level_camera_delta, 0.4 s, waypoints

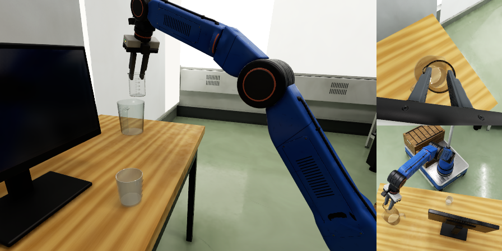R -218 110 925, -26 90 36, 81 0 58, 36. Camera 1130, 1 33 94, 100 -4 0

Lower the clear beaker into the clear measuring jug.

R485508502500500500506
